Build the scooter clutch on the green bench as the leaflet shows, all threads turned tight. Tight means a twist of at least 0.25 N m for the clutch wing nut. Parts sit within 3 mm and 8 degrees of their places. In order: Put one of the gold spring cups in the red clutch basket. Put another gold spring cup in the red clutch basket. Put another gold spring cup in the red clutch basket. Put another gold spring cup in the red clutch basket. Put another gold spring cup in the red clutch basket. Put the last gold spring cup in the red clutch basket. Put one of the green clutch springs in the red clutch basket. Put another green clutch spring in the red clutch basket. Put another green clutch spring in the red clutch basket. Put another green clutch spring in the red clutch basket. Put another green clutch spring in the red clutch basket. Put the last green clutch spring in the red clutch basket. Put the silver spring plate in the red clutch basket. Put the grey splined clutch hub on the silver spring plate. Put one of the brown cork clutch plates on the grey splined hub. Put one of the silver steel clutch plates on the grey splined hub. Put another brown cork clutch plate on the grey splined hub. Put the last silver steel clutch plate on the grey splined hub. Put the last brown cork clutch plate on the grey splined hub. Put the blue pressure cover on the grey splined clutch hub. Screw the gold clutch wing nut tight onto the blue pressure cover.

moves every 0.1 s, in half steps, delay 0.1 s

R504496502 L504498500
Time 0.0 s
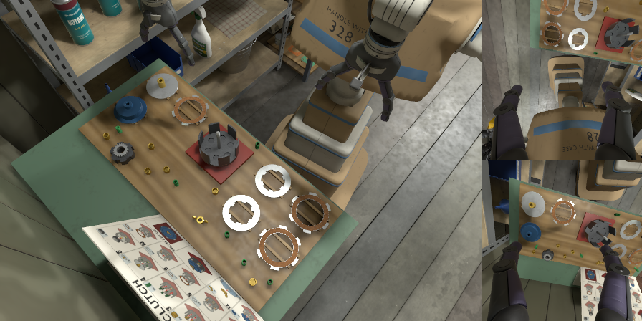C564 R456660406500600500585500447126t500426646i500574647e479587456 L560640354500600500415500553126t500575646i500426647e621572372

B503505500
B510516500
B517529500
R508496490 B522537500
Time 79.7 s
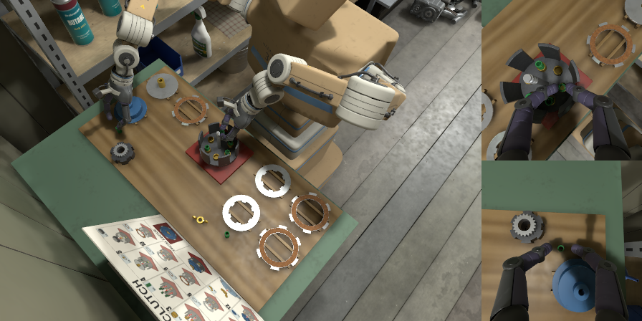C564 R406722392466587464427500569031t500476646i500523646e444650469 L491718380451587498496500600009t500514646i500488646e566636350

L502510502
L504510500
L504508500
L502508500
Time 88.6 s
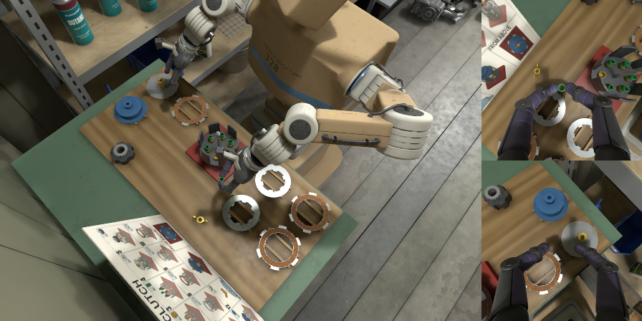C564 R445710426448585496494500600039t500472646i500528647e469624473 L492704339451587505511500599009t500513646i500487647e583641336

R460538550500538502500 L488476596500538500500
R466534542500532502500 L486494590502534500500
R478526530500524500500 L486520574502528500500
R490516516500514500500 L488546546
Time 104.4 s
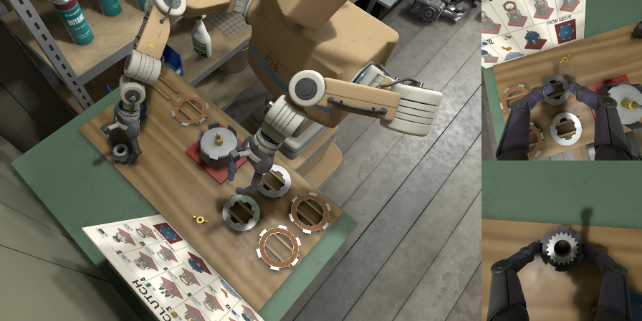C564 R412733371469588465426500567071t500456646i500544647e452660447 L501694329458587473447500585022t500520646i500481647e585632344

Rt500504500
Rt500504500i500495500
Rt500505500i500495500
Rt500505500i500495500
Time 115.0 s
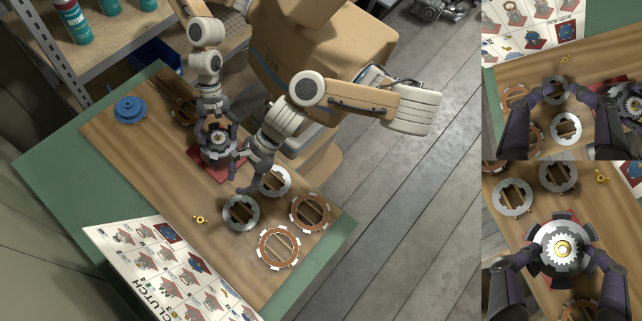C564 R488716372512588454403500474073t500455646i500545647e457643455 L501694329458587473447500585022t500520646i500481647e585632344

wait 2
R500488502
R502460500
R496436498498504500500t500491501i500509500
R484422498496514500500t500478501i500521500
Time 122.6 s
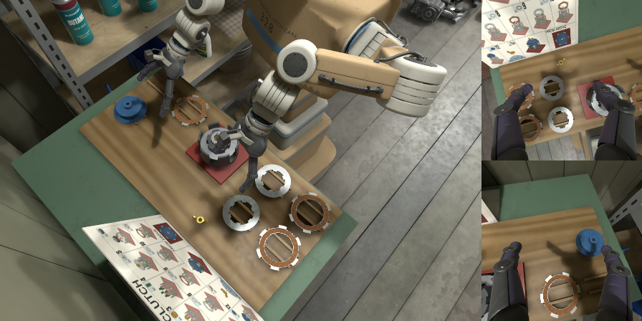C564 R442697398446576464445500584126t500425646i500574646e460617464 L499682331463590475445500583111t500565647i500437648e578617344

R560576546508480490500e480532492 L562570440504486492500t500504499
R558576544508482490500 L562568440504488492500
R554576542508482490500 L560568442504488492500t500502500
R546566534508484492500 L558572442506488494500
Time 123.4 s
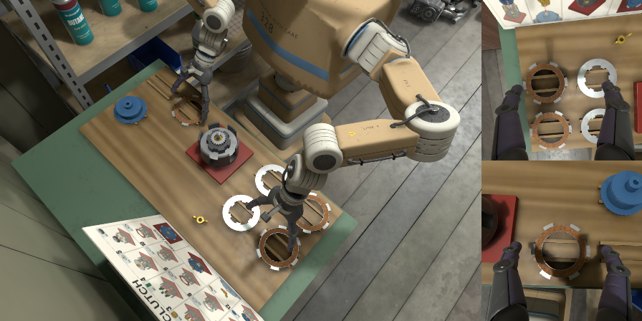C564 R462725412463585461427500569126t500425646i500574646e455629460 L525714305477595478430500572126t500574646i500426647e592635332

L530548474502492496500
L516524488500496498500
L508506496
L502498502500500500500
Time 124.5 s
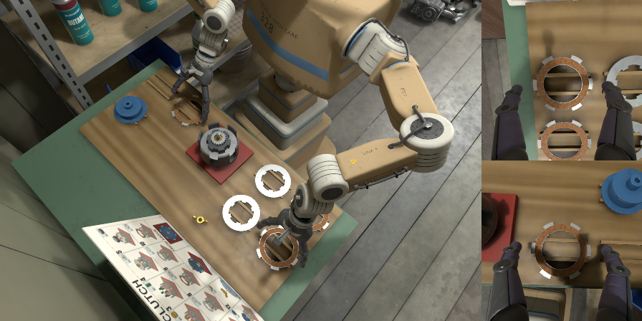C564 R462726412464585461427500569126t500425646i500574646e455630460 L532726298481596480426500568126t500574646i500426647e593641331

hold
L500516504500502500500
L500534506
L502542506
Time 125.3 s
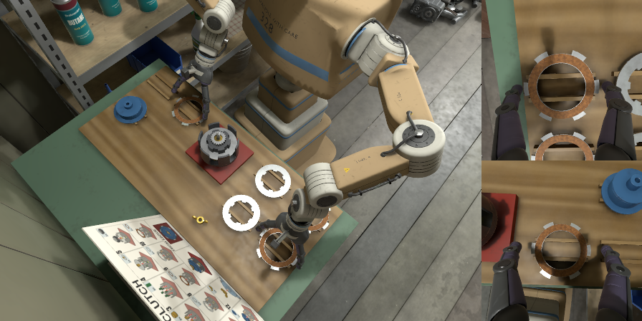C564 R462726412464585461427500569126t500425646i500574646e455630460 L532735298481596480427500568126t500574646i500426647e592646330

L500496504t500495500i500505499
Lt500494500
Lt500495500i500504499
Lt500496500i500504500
Lt500496500i500504500
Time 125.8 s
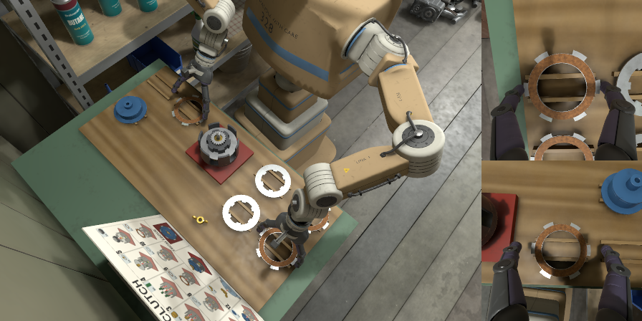C564 R462726412464585461427500569126t500425646i500574646e455630460 L531735299481596480427500568120t500569646i500432646e592646330

Lt500500501i500503501
Lt500496502i500508502
Lt500492503i500514504
L500492504t500490503i500515504
L496470510t500489502i500515502
L490444520i500515502
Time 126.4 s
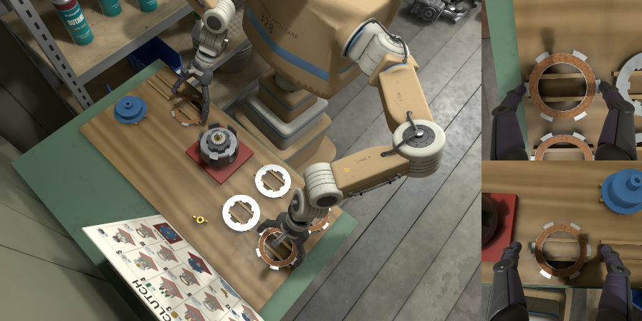C564 R462726412464585461427500569126t500425646i500574646e455630460 L531735299481596480427500568118t500568647i500434647e592645330

L476428544
R500498504 L462426564
L452436580
L448448588
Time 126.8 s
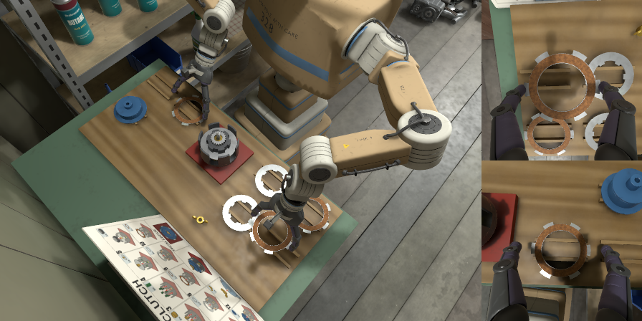C564 R462726413464585461427500569126t500425646i500574646e455630460 L525720309481596479427500568118t500568646i500434647e590639331

L446454592
L444456594e436462526
L444456594e432452536
L444456594500502500500e430450544
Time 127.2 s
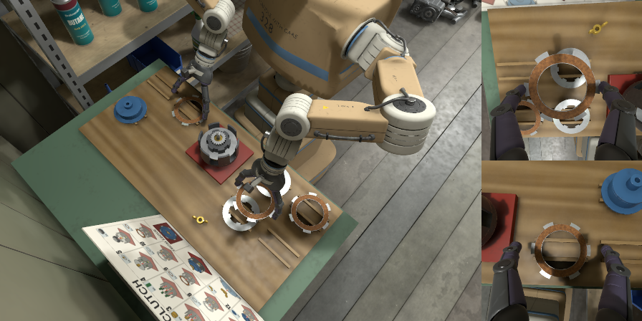C564 R462726413464585461427500569126t500425646i500574646e455630460 L513711327481596479427500568118t500568646i500434647e579631335

L444456594e432458546
L444458596e432458554
L444464598e434458562
L446472598e434470564
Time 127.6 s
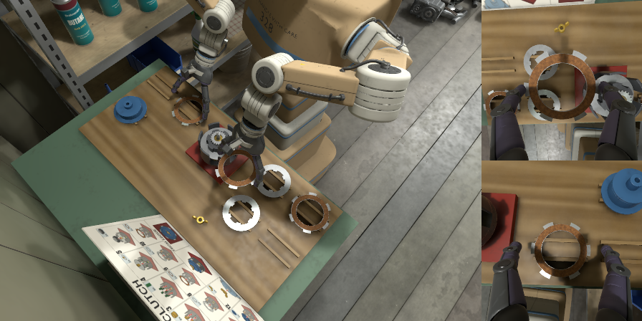C564 R462726413464585461427500569126t500425646i500574646e455630460 L501703347481596479427501569118t500568646i500434647e565621345

L448484600e432486562
L452498598
L464522578
L478542550
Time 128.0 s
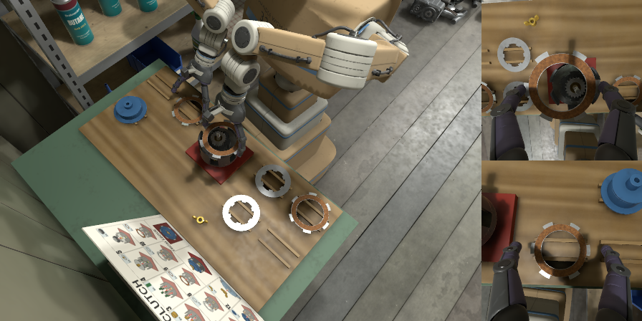C564 R462726413464585461427500569126t500425646i500574646e455630460 L490701367481596479427501569118t500568646i500434647e551616359

L490552528
L498546512
L502528504
L502510500
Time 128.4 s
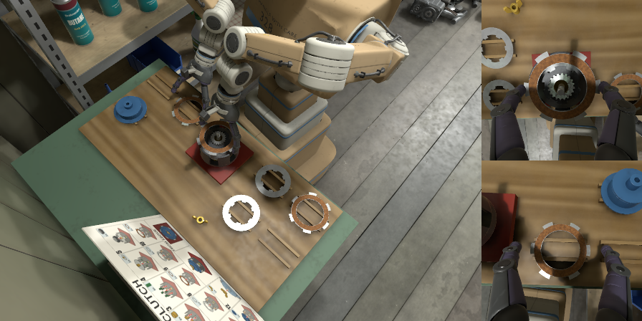C564 R462726413464585461427500569126t500425646i500574646e455630460 L488711372481596479427501569118t500568646i500434647e544622362

hold
hold
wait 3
L504498500
hold
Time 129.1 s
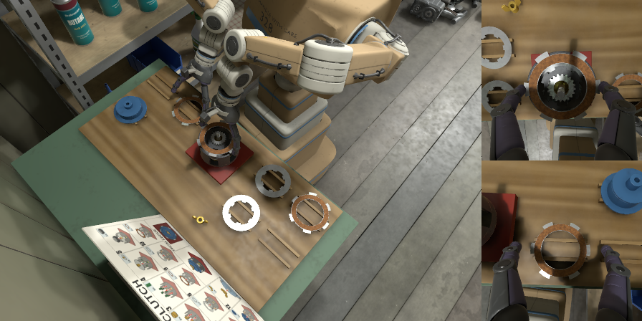C564 R462726413464585461427500569126t500425646i500574646e455630460 L488712372481596480427500569118t500568646i500434647e543623362

hold
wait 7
L502500502
L500502502
L500504502
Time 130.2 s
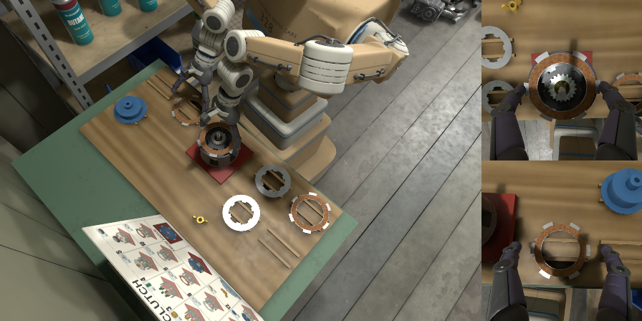C564 R462726413464585461427500569126t500425646i500574646e455630460 L488713372481596480427500569118t500568646i500434647e543623361

L502502500
hold
L504500502
hold
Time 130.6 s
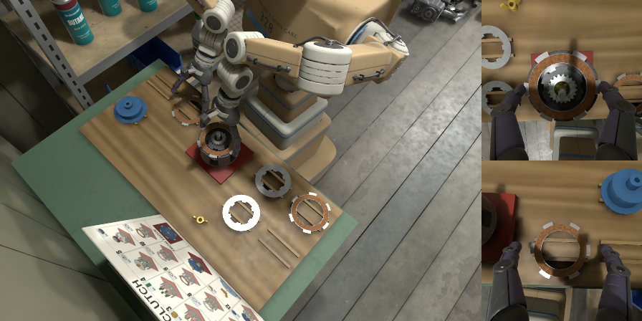C564 R462726413464585461427500569126t500425646i500574646e455630460 L488714372481596479427500569118t500568646i500434647e543624361

L502498504
L500498504
L500498502
L500500500
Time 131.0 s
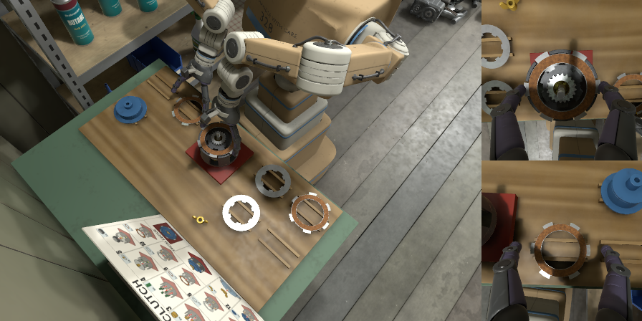C564 R462726413464585461427500569126t500425646i500574646e455630460 L488714372481596479427500569118t500568646i500434647e543624361

hold
L504498500
L504498500
L502500502500498500500
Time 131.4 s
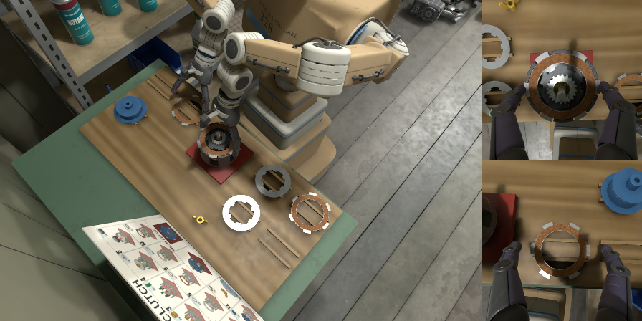C564 R462726413464585461427500569126t500425646i500574646e455630460 L488714372481596479427500569118t500568646i500434647e543624361

hold
hold
hold
L502500502
L502504502
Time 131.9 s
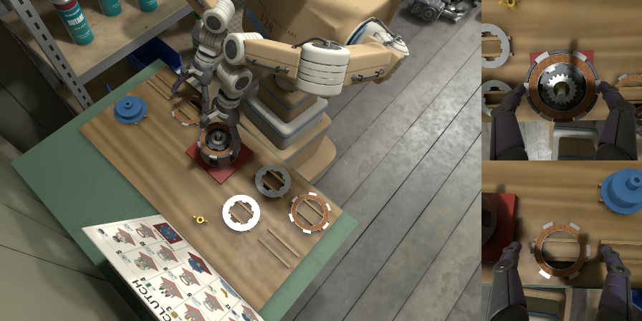C564 R462726413464585461427500569126t500425646i500574646e455630460 L488715372481596479427500568118t500568646i500434647e542625361

L502508502
L502508500
L502508500
L502508500
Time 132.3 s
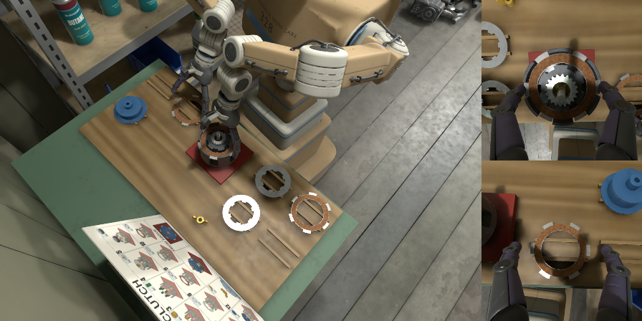C564 R462726413464585461427500569126t500425646i500574646e455630460 L488717372481596479427500568118t500568646i500434647e542626361

L502508502
L502506502
hold
hold
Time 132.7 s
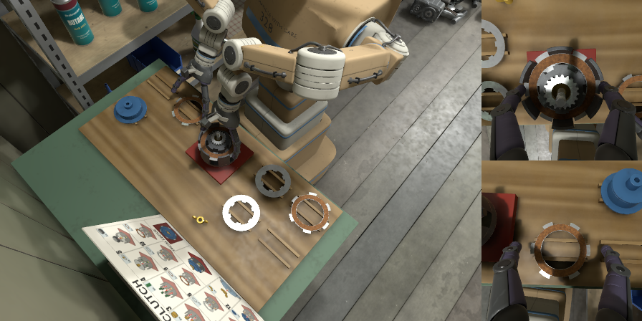C564 R462726413464585461427500569126t500425646i500574646e455630460 L488719372481596479427500568118t500568646i500434647e541627361

hold
Lt500494501i500509502
Lt500499500i500502500
Lt500502500i500498500
Lt500504500i500496500
Lt500504501i500493500
Lt500504500
Li500497500
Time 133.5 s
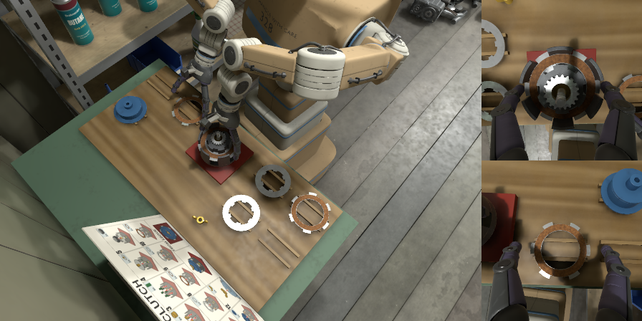C564 R462726413464585461427500569126t500425646i500574646e455630460 L488719372481596479427500568126t500572646i500429646e541627361

hold
L502488502
L504462502
L508434502t500498501i500503501
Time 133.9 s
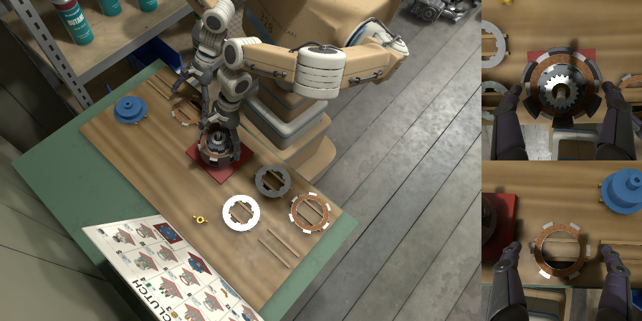C564 R462726413464585461427500569126t500425646i500574646e455630460 L488717372481596479427500568126t500575646i500426646e541627361

L518412498502500500500t500494502i500509503
L540418488504500498500t500498501i500503501
L570456470506500494500t500496501i500506502
L590492456506500492500t500501499i500498499e572490446
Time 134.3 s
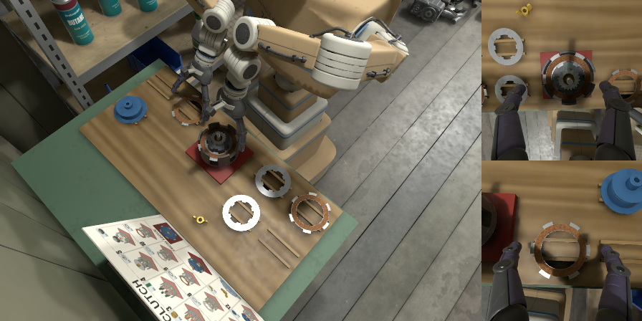C564 R462726413464585461427500569126t500425646i500574646e455630460 L494702371482596481427499568124t500571647i500431648e549618360

L598516452508500492500t500499500i500502500e576504440
L598530452508500492500t500496501i500507502
L588542452508500490500t500501499i500498499
L580554452508500490500
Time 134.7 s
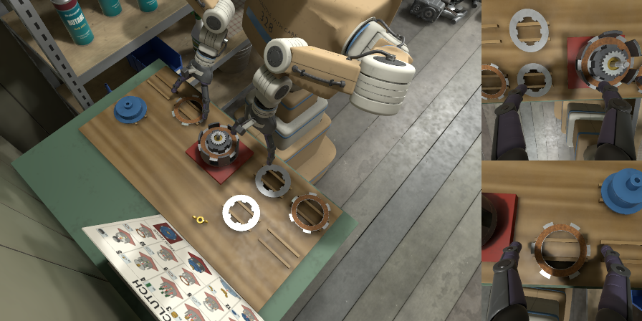C564 R462726413464585461427500569126t500425646i500574646e455630460 L514706360487598487427499568117t500568648i500435649e566618347

L568570452508500490500
L556574456506500492500
L538562468504500494500
L522542480502500496500
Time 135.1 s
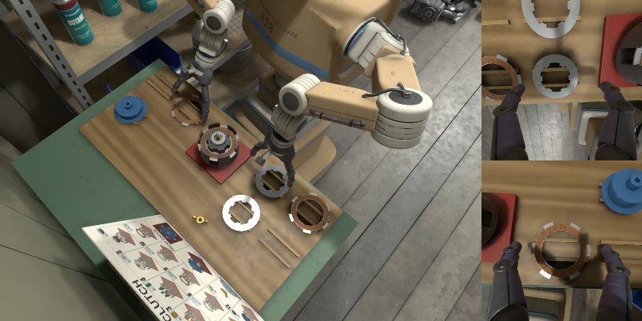C564 R462726412464585461427500569126t500425646i500574646e455630460 L528721350493599493427500569125t500572646i500430647e577629337

L510520492
L504506500
L500498502500500500500
hold
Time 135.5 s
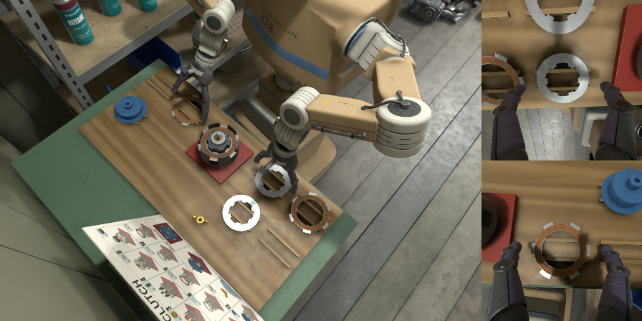C564 R462726413464585461427500569126t500425646i500574646e455630460 L530726348494600493427500569125t500572646i500430647e579633335

hold
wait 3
L500496506
hold
hold
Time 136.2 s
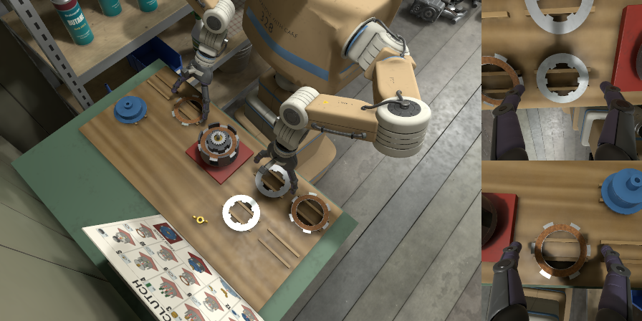C564 R462726413464585461427500569126t500425646i500574646e455630460 L530726348494600494427500569125t500572646i500430647e578633335

hold
L500516504t500498500i500501500
L498536506t500494502i500507502
L498542506t500497501i500502501e480522498
L500538504t500494501i500507502
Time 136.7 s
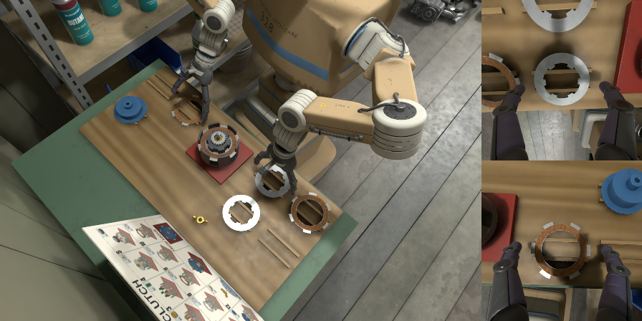C564 R462726413464585461427500569126t500425646i500574646e455630460 L529729349494600494427500569122t500569646i500431647e577635334

L500522502t500501500i500500499
Lt500497501i500506501
L500500502i500505501
Lt500497500i500504501
